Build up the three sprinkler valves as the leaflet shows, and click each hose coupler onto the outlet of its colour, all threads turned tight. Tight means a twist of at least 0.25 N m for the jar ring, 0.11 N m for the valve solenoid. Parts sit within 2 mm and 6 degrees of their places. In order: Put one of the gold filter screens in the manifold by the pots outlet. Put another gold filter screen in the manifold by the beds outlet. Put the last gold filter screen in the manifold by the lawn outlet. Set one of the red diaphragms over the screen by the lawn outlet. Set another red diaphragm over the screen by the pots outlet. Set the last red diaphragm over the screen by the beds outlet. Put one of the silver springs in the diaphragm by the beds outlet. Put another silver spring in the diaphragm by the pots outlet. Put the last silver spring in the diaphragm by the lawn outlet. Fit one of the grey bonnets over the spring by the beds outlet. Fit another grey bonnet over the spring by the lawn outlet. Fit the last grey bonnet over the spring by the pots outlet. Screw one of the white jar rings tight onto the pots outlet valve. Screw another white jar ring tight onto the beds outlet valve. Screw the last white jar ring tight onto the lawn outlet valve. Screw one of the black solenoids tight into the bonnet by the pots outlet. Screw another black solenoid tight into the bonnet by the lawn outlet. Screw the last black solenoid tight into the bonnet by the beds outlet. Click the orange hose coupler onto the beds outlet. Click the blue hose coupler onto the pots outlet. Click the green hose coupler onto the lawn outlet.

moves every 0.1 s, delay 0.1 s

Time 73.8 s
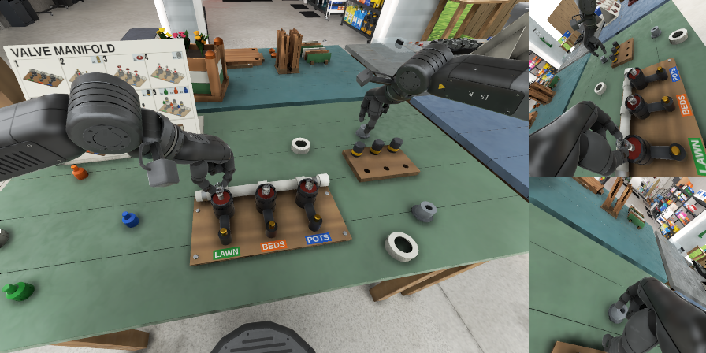C549 R576591384500600500506500600028t515517624i515576626m506544574r490540566l478540559e608531288 L475583315500600500421500438005t515467624i516440625m507455563r490457555l478458550e382547276 E494541

R515511520501497500500
R507508510
hold
hold
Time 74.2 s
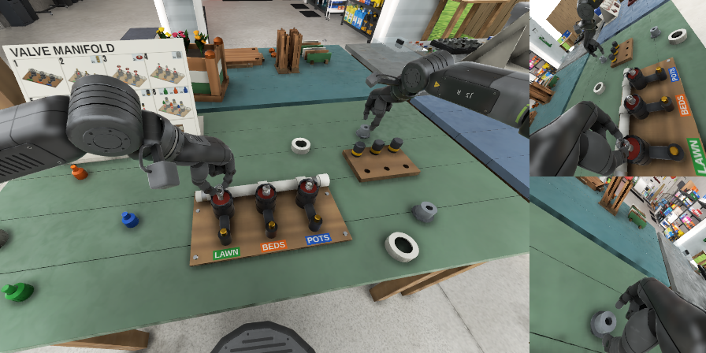C549 R584596393500600500501500600028t515517624i515576626m506544574r490540566l478540559e604537293 L475583315500600500421500438005t515467624i516440625m507455563r490457555l478458550e382547275 E494541

hold
hold
hold
hold
L500499499501500500500
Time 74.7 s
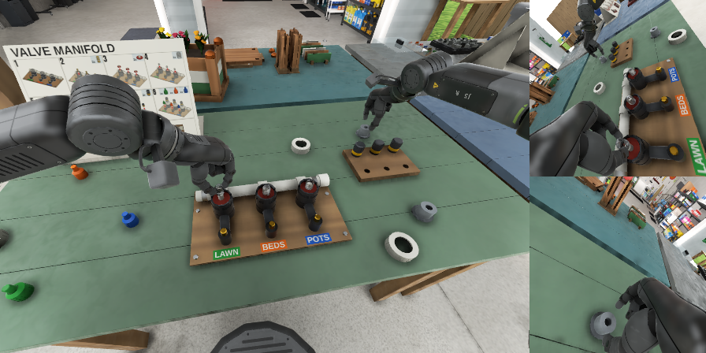C549 R584596393500600500502500600028t515517624i515576626m506544574r490540566l478540559e604537293 L475583315500600500421500438005t515467624i516440625m507455563r490457555l478458550e382547276 E494541

R498498498
hold
L499499499
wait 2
R499505500500499500500 L499503499
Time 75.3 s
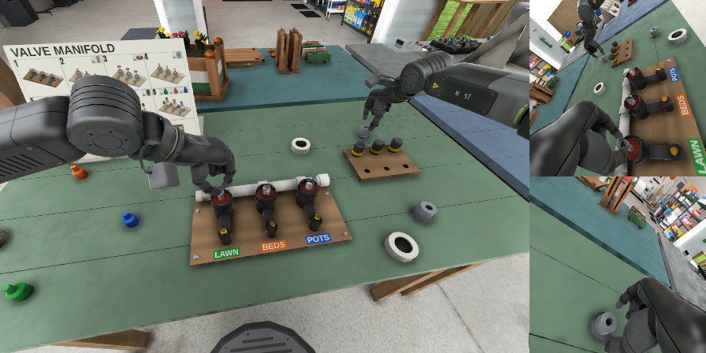C549 R584596393500600500501500600028t515517624i515576626m506544574r490540566l478540559e604537293 L475583315500600501421500439005t515467624i516440625m507455563r490457555l478458550e382547276 E494541

R499511500 L499506500
R499515500 L499508500
R499512499500500500500 L499507500
R499507498 L499507498
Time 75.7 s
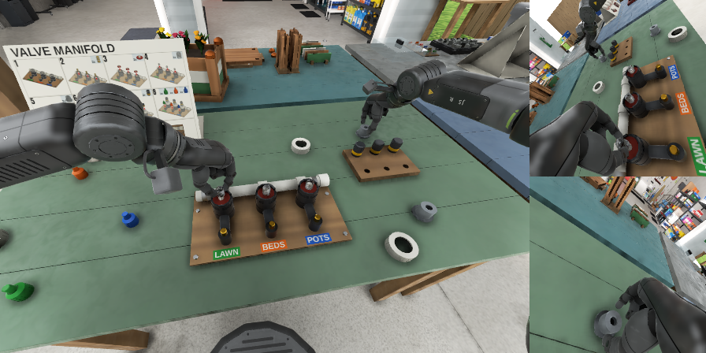C549 R584601394500600500501500600028t515517624i515576626m506544574r490540566l478540559e604540294 L475586315500600501421500439005t515467624i516440625m507455563r490457555l478458550e382549275 E494541

L499507498
R500499499
hold
hold
